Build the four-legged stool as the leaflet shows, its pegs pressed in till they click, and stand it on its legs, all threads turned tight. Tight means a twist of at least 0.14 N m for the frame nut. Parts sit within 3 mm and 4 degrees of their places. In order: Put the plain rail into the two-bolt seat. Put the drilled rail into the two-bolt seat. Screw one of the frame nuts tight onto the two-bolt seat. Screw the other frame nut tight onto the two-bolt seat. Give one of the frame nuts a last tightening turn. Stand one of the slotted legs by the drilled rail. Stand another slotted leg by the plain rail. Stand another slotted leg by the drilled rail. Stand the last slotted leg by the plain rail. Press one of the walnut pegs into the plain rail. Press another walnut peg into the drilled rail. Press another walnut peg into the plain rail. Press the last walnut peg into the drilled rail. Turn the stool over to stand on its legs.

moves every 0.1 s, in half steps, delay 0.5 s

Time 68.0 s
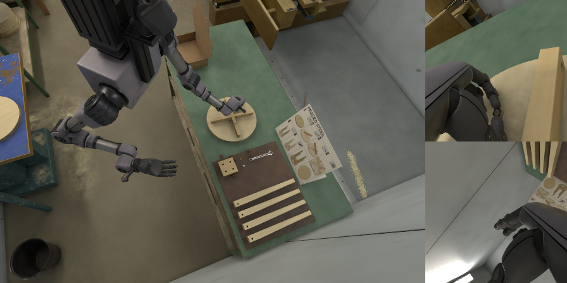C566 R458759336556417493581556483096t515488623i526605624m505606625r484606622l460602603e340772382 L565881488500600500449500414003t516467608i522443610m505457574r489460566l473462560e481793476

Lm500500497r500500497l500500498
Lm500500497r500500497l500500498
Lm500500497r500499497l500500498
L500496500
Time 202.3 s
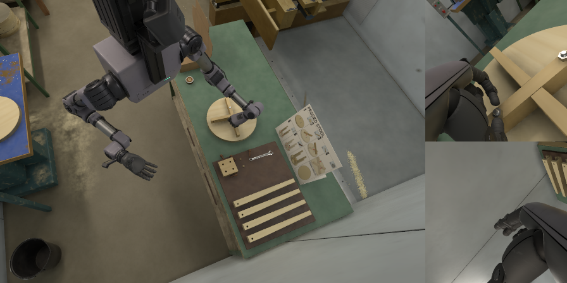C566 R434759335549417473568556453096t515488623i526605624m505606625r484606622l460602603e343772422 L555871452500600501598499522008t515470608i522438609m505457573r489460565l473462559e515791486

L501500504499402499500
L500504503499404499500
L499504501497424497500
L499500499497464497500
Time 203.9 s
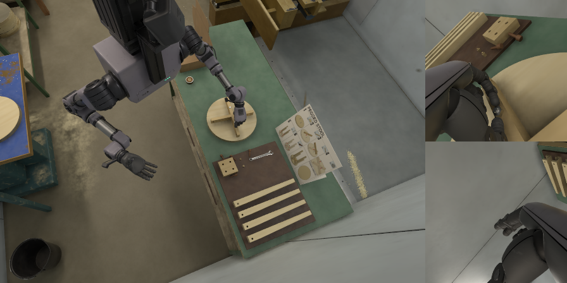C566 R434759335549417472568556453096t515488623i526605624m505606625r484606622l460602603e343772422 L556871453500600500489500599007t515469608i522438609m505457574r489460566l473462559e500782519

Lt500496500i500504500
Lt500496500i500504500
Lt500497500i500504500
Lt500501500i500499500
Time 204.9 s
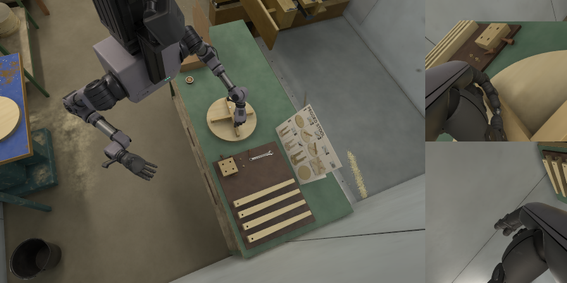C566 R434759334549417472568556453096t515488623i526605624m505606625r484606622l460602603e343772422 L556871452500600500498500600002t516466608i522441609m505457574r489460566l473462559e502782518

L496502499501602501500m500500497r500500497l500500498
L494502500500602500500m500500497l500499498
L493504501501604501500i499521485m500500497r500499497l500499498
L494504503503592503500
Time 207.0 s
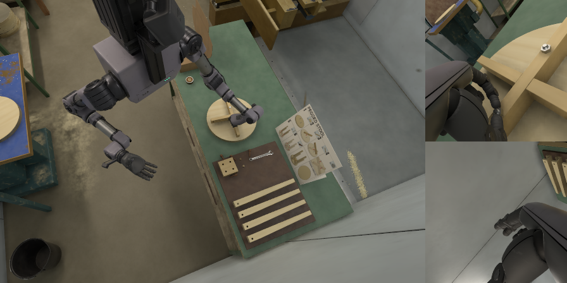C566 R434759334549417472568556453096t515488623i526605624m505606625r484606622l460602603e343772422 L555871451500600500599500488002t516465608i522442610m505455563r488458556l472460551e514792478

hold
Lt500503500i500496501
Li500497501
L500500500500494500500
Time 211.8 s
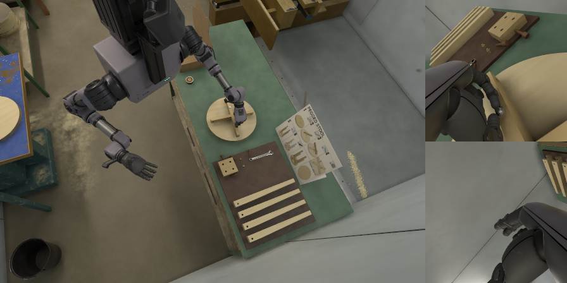C566 R434759334549417473568556453096t515488623i526605624m505606625r484606622l460602603e343772422 L557871452501600500487500599000t514456604i521446608m505456567r489460559l473462554e499782518

Lt503489495i499513493m500500499r500499499l500500499
L499500501500500500500t504482488i498520486r500500497
Lt504482488i499519485m500500497r500500497
Lt505482488i499519486m500500497r500500497l500500498
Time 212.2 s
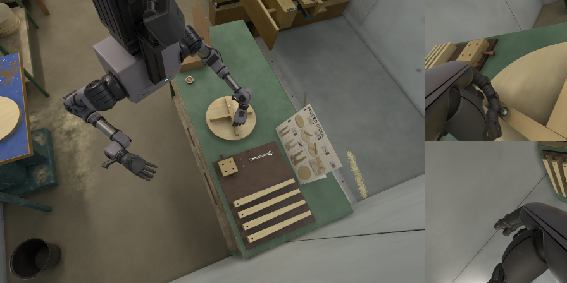C566 R434759334549417472568556453096t515488623i526605624m505606625r484606622l460602603e343772422 L556871451501600499533500595000t514456605i521449608m505457566r488459559l473462554e508783512

Lm500500497r500500497l500500498
Li498518486m500500497r500500497l500500498
Lm500500497r500499497l500500498
Lt506486491i498517487m500500497r500499497l500499498
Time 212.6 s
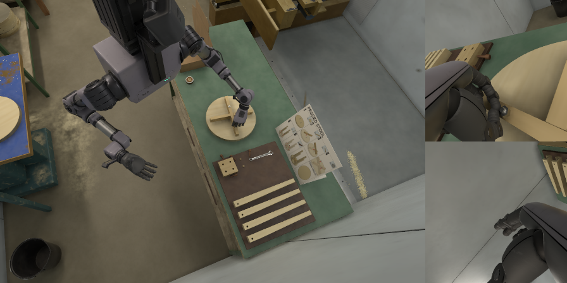C566 R434759334549417473568556453096t515488623i526605624m505606625r484606622l460602603e343772422 L556871451500600499536501593000t515456607i521448609m505457571r489460564l473462558e509783512

L498502510503508500500t505492495i499512492m500500497r500499497l500499498
L496504513504516501500t504497499i500507496m500500497l500499498
L497504511501522501500t503502502i500502499m500500497r500499498l500499498
L496504510501528501500t502505503i500499501m500499497r500499498l500499498
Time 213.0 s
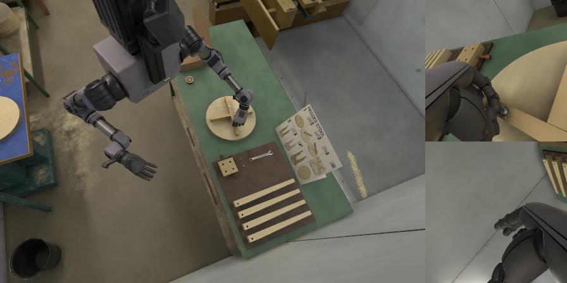C566 R434759334549417473568556453096t515488623i526605624m505606625r484606622l460602603e343772422 L556871451500600499536501593000t513452605i521450608m505457568r489460560l473462555e509783511

L494504508501528501500t502505502m500499500r500499500l500499499
L494504508501524501500t502508503i501496502m500500505r500501504l500500502
L494504508500514500500t502506502i500497501m500501508r500502507l500501505
Lt502504501i500498500m500501507
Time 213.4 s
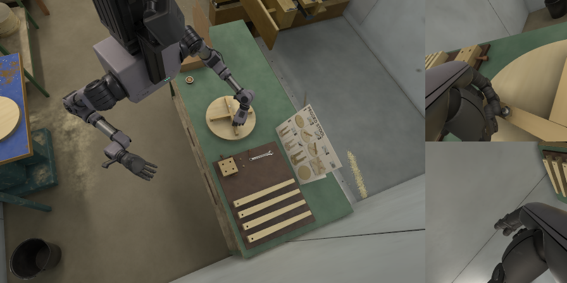C566 R434759334549417473568556453096t515488623i526605624m505606625r484606622l460602603e343772422 L556871451500600500542500591000t512449604i521453607m505456564r488459556l473461553e510784510

L494504506503502500500m500500503
L494504506
Lm500499499r500499499l500500499
hold
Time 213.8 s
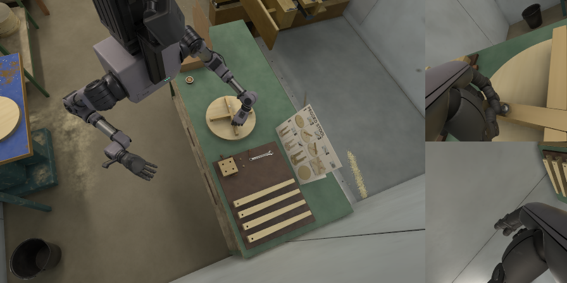C566 R434759334549417473568556453096t515488623i526605624m505606625r484606622l460602603e343772422 L556871452500600500559500581000t512454605i521451609m505456563r488458556l472460552e512785506

Lt501503501i500497501m500500501r500500501l500501500
Lt501510501i501491501m500501503r500501503l500501503
Lt500514501i501486501m500501505r500501505l500501504
Lt500511501m500500504
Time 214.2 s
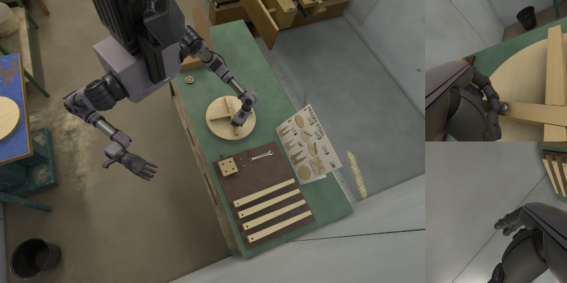C566 R434759334549417473568556453096t515488623i526605624m505606625r484606622l460602603e343772422 L556871452500600500561500579000t513457606i521449609m505456569r489459562l473461556e512785505

Lt501506501i501493501l500500502
hold
L499488499t501500500i500498501
L499474501500496500500i500499501
L496476510500464500500i500502500
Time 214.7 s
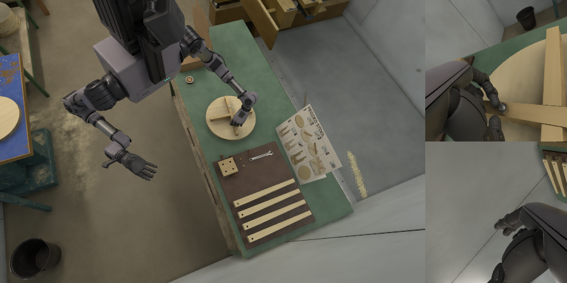C566 R434759334549417472568556453096t515488623i526605624m505606625r484606622l460602603e343772422 L556872453500600501561500580005t513468607i522439609m505457573r489460565l473463558e512785505

L491488517500432500500
L490498515500444500500t501499501
L497504506499472499500i500501500
L501512499499490499500
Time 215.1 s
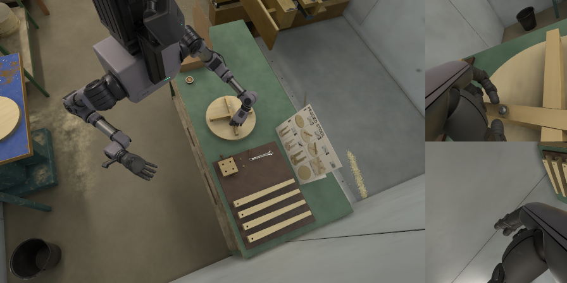C566 R434759334549417473568556453096t515488623i526605624m505606625r484606622l460602603e343772422 L555870452500600501560500580011t514471608i523434610m505457574r489460566l473463560e512785506

L499518499
L499518499
L500516500
L500510500
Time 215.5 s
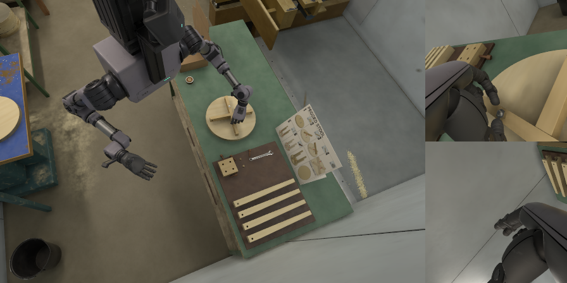C566 R434759335549417473568556453096t515488623i526605624m505606625r484606622l460602603e343772422 L554867455500600501528499596009t515471608i522436610m505457574r489460566l473463560e508779519

hold
hold
Lt500498500i500503500
Lt500496500i500505500
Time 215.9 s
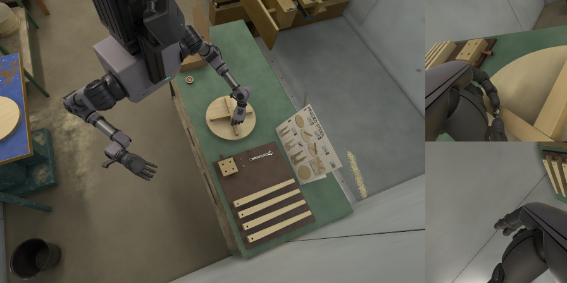C566 R434759334549417472568556453096t515488623i526605624m505606625r484606622l460602603e343772422 L554871455500600501526499597008t515470609i522437610m505457574r489460566l473463560e507781517

hold
Lt500497500i500499500
Lt500497500i500499500
hold
Lt500497500
Lt500497500
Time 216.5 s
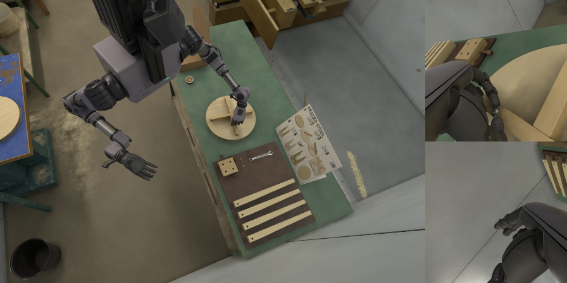C566 R434759334549417472568556453096t515488623i526605624m505606625r484606622l460602603e343772422 L554871455500600501526500597004t516468608i522440609m505457574r489460566l473463560e507781516

Lt500501500
Lt501495497i500507497m500500499r500500499l500500499
Lt502487493i499514492m500500497r500500497l500500497
Lt503480488i498519487
L500502503500508500500t503481489i498518488m500500497r500500497
L499502501500524500500t503481489i498519488m500500497r500500497l500500498
L499500501500534500500m500500497l500500498
L499500501500532500500m500500497r500500497l500500498
L499502501500526500500m500500497l500500498
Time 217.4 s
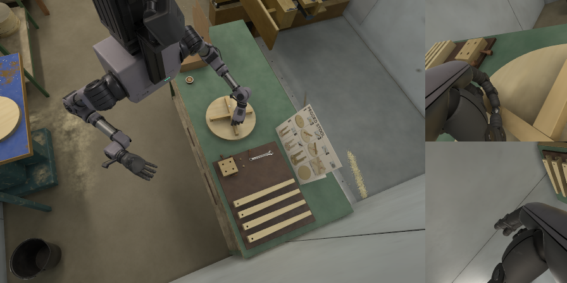C566 R434759334549417472568556453096t515488623i526605624m505606625r484606622l460602603e343772422 L554872455500600501526499597000t516464607i522441609m505456573r489460565l473462559e506781516

L499502501501526501500m500500497r500499497l500499498
L499502501501524501500
L499502501500520500500m500500497r500499498l500499498
L499502501500514500500
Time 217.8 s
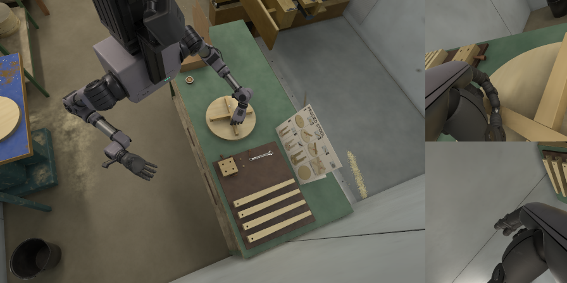C566 R434759334549417472568556453096t515488623i526605624m505606625r484606622l460602603e343772422 L554872455500600500540500591000t516463608i522441609m505456569r489460561l473462556e509782513

Lt502480488i498520486m500499498r500499498l500499498
hold
L499502501500502500500
hold
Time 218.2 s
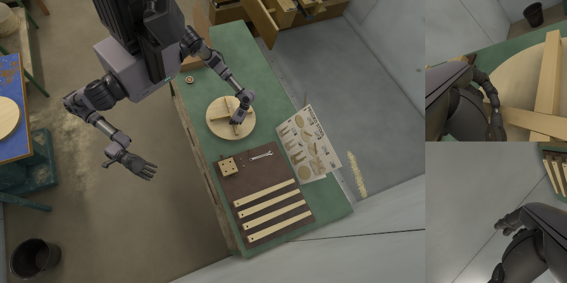C566 R434759334549417472568556453096t515488623i526605624m505606625r484606622l460602603e343772422 L554871455500600500556500583000t516464608i522440609m505456566r488459558l473462553e511784509

hold
Lt501488494i499512493
Lt500499500i500501500
Lt500501500i500499500
hold
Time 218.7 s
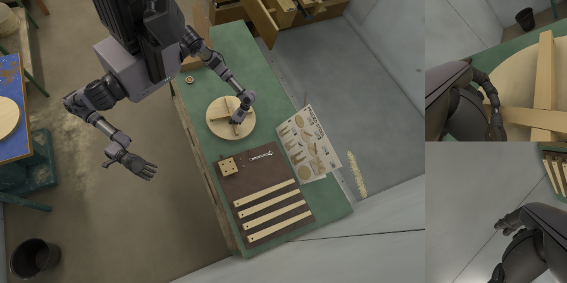C566 R434759334549417472568556453096t515488623i526605624m505606625r484606622l460602603e343772422 L554871455500600500561500579001t516464608i522440610m505455563r488458556l472461551e511784508

Lt500502500i500499500
Lt500502500i500498500
Lt500503500i500497500
Lt500503500
L500500500500482500500i500497501
L501498501500446500500t500502501
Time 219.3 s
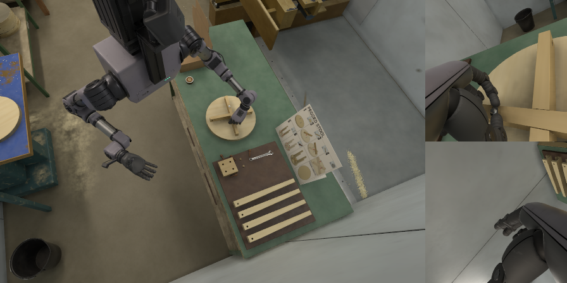C566 R434759334549417472568556453096t515488623i526605624m505606625r484606622l460602603e343772422 L554872455500600500562500579003t516465608i522439609m505455563r488458556l472461551e511784508

L501496504500432500500
L500500503500450500500t500499500
L501504499499472499500t500500499i500501500m500501503r500501503l500501502
Lt500501500i500502500m500501505r500501505l500501504
Lm500501505r500501505
hold
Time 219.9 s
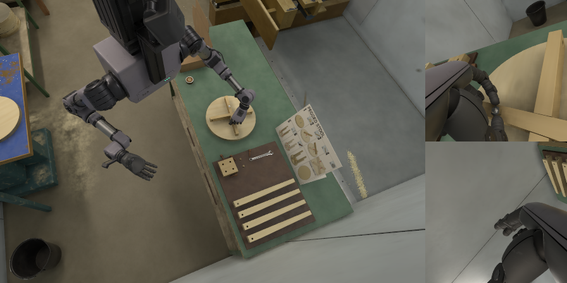C566 R434759334549417473568556453096t515488623i526605624m505606625r484606622l460602603e343772422 L554871455500600501546500589007t516468608i522436610m505455563r488458556l472461551e510783512

L500502503i500501500
Lt499498500i500503500m500500506r500501505l500501505
Lt499496500i499505500
hold
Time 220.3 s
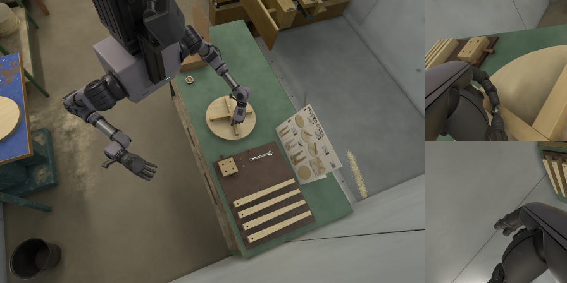C566 R434759334549417473568556453096t515488623i526605624m505606625r484606622l460602603e343772422 L554872455500600500523500597007t516468608i522436609m505456566r488459558l473461553e506781517

Lt500497500i500499500
Lt500498500
Lt500498500
Lt500498500
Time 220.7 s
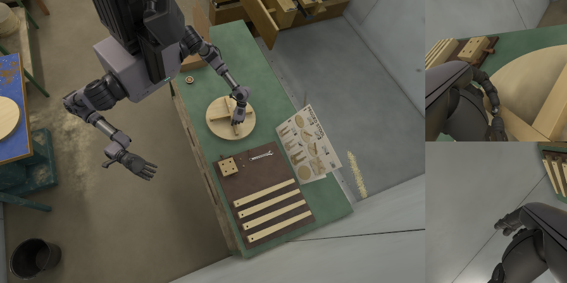C566 R434759334549417472568556453096t515488623i526605624m505606625r484606622l460602603e343772422 L554872455500600500523500597005t516468608i522438609m505457571r489460564l473462557e506781517

Lt500497501
hold
Lt500502500
Lt501496497i500507497m500500499r500500499l500500499
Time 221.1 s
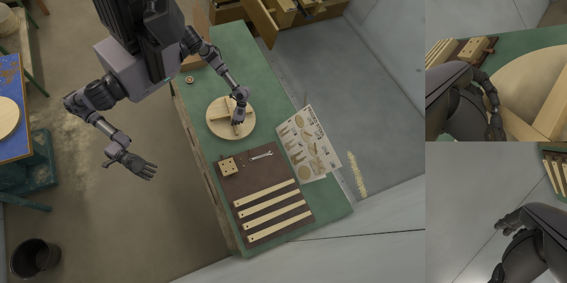C566 R434759334549417472568556453096t515488623i526605624m505606625r484606622l460602603e343772422 L554872455500600500523500597001t516464608i522438609m505457574r489460566l473463560e506781517

Lt502488492i499515492m500500497r500500497l500500497
Lt503481488i498519488
Lt503481489m500500497r500500497
L500500500500502500500m500500497r500500497l500500498
L500500500500508500500m500500497l500500498
L499502499500522500500m500500497r500500497l500500498
L499502499500540500500m500500497r500499497l500500498
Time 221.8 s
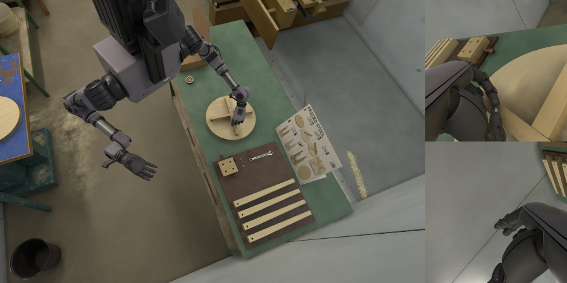C566 R434759334549417472568556453096t515488623i526605624m505606625r484606622l460602603e343772422 L554872455500600500523500597000t516462607i522439609m505457573r489460565l473462558e506781517

L497502497500550500500
L496502499500548500500m500500497r500499498l500499498
L496502499501540501500
L496502499501534501500
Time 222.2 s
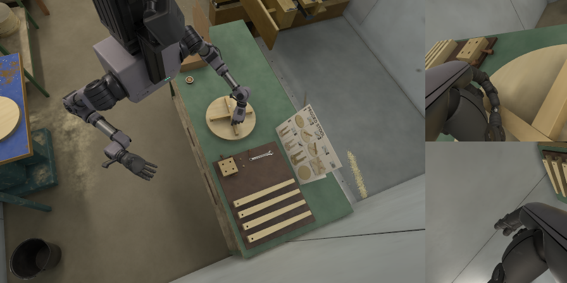C566 R434759334549417472568556453096t515488623i526605624m505606625r484606622l460602603e343772422 L554872455500600500524500597000t515462607i522439609m505457569r489460561l473462556e507781517

L496502499500530500500m500499498r500499499l500499499
L496502499500528500500
L496502499501522501500
Lr500499499l500499499
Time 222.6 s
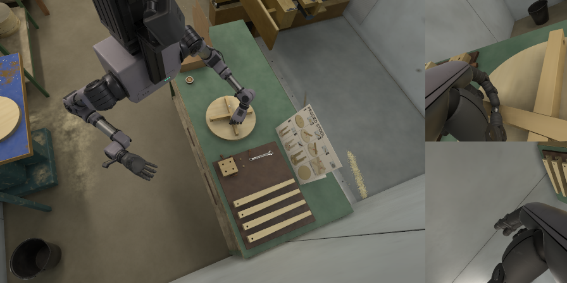C566 R434759335549417472568556453096t515488623i526605624m505606625r484606622l460602603e343772422 L554872455500600500555500584000t516462608i522439609m505457566r488459558l473462553e511784510

hold
hold
hold
Lt503488494i499510495
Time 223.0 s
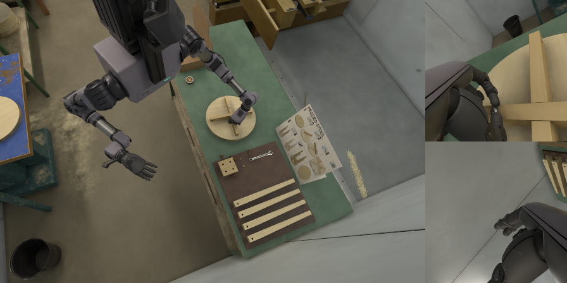C566 R434759335549417472568556453096t515488623i526605624m505606625r484606622l460602603e343772422 L554871455500600500571500571001t517463608i522439609m505456563r488458557l473461552e512786504

L500502492t500499500i500501500
Lt500501500i500499500
hold
Lt499501500i500498500
Lt499501500i500498500
Lt499502500i500498500
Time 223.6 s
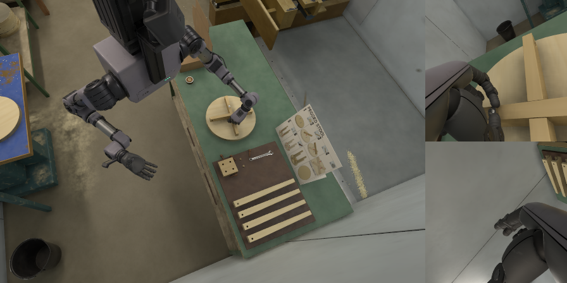C566 R434759335549417472568556453096t515488623i526605624m505606625r484606622l460602603e343772422 L554872456500600501576500565000t514462608i522441609m505456563r488457555l472460551e513786503

Li500499500
Lt499502501i500501500
Li500501500
L500496500t499501501
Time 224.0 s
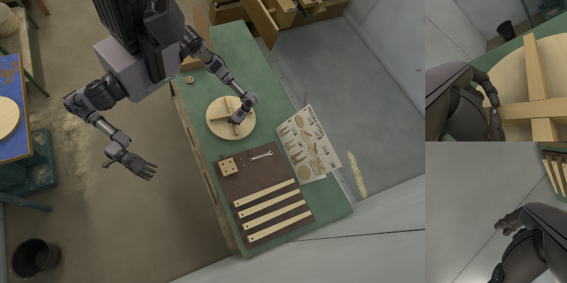C566 R434759335549417472568556453096t515488623i526605624m505606625r484606622l460602603e343772422 L554872455500600501576500565002t515464607i522439609m505456563r488457555l472460551e513786503

L500488500
L500474500
L500458500t501502500i500499500m500501505r500502504l500502504
L499458501i500499501m500502507r500503506l501502505
L500478500t502502500m500502507r500503507l501502506
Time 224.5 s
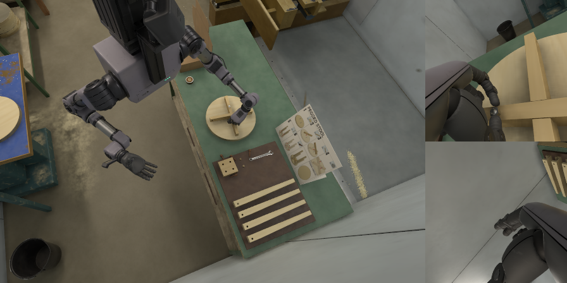C566 R434759335549417472568556453096t515488623i526605624m505606625r484606622l460602603e343772422 L554872455500600501576500566004t514466607i522439609m505456563r488457555l472460551e513786502

L500494500m500500506r500501506l500501505
Lt501501500m500499505r500500504
Lr500500503
L496500515500498500500
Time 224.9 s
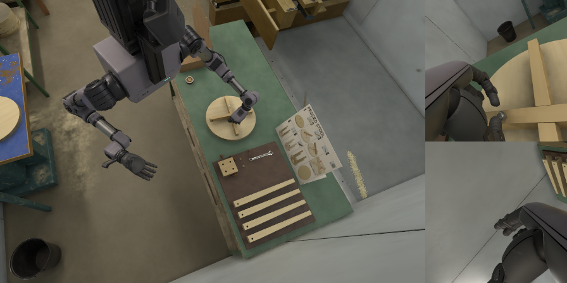C566 R434759334549417473568556453096t515488623i526605624m505606625r484606622l460602603e343772422 L554866454500600501576500566005t514467608i522439609m505456564r488458556l472461552e513784507

L488500548500492500500r500500501
L482500576500486500500
L480500583500484500500
L480500580499484499500
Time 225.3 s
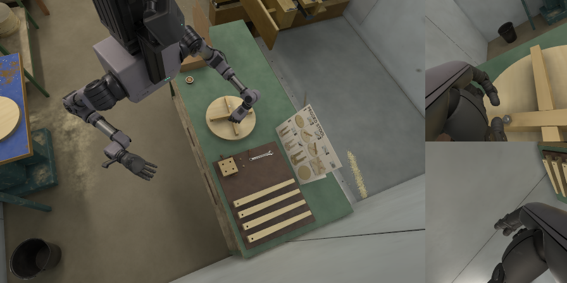C566 R434759334549417473568556453096t515488623i526605624m505606625r484606622l460602603e343772422 L554863455500600501576500566006t515469608i522438610m505457572r489460564l473463559e514783509

L480500580497484500500
L483506569499486501500
L489522544500490500500
L493528518
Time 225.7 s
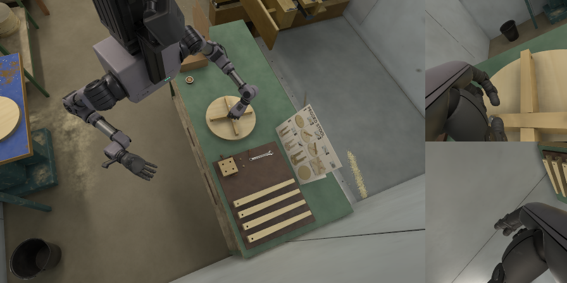C566 R434759334549417473568556453096t515488623i526605624m505606625r484606622l460602603e343772422 L551863464500600501572499570007t515469608i522438610m505457574r489460566l473463559e514776519

L497516506
L500504503
hold
hold
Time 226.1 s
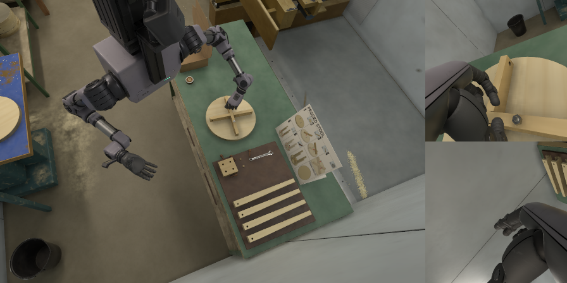C566 R434759335549417473568556453096t515488623i526605624m505606625r484606622l460602603e343772422 L547863481500600500563500578007t515469608i522438610m505457574r489460566l473463559e515762532

L500508500
L501516501
L500522500
L501520499
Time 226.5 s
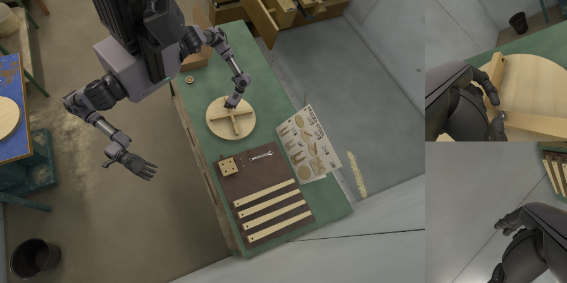C566 R434759334549417472568556453096t515488623i526605624m505606625r484606622l460602603e343772422 L546867484500600500561500579007t515469608i522438610m505457574r489460566l473463559e514764532

L500512500
hold
hold
hold
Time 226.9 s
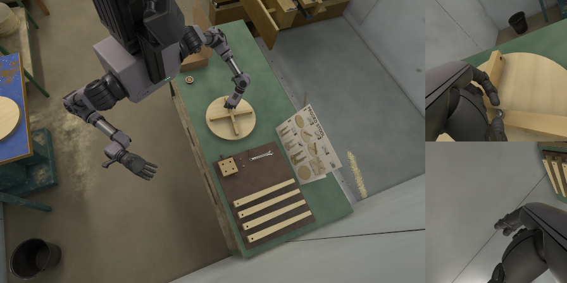C566 R434759335549417472568556453096t515488623i526605624m505606625r484606622l460602603e343772422 L546869484500600500561500579007t515469608i522438610m505457574r489460566l473463559e513766530

Lt500497500i500503500
Lt500496500i500505500
hold
Lt500497500i500499500
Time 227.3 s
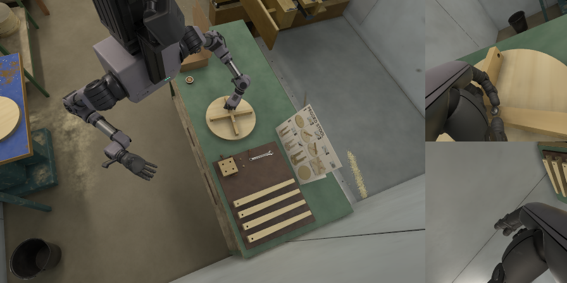C566 R434759334549417472568556453096t515488623i526605624m505606625r484606622l460602603e343772422 L546872484500600500561500579007t516469608i522438609m505457574r489460566l473463559e512769528

hold
Li500504498
Lt501492495i499512494m500500498r500499498l500499498
Lt503484491i499519489m500500497r500500497l500500497
L503500500500502500500t503482489i498520487m500500497r500500497
L503500500500508500500t503481489m500500497r500500497l500500498
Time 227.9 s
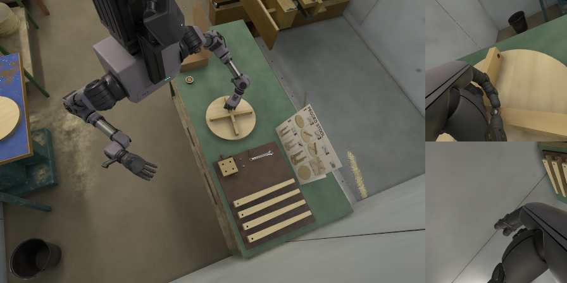C566 R434759334549417472568556453096t515488623i526605624m505606625r484606622l460602603e343772422 L546872484500600500561500579002t516466608i522441610m505457574r489460566l473463559e512769529

L501500501500522500500i498520487m500500497r500500497l500500498
L500500500500542500500m500500497r500500497l500500498
L500500500500550500500m500500497r500500497l500500498
L500500500500546500500
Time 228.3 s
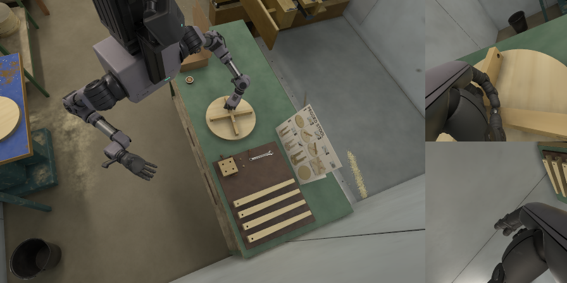C566 R434759334549417472568556453096t515488623i526605624m505606625r484606622l460602603e343772422 L546872484500600500561500579000t515464607i522441609m505456572r489460564l473462557e512769528

L499502501500540500500i498521486m500500497r500499497l500499498
L499502501500536500500
L497502500501532501500i498521485m500500497l500499498
L497502500501528501500m500499498r500499499l500499499
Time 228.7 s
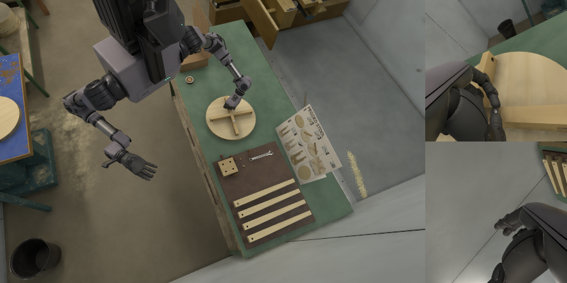C566 R434759334549417472568556453096t515488623i526605624m505606625r484606622l460602603e343772422 L546872484500600500574500567000t516464608i522441609m505456569r489460561l473462555e512772525

L497502500500520500500
hold
Lt505480488i499518487m500499499r500499499l500499499
L499502493500502500500
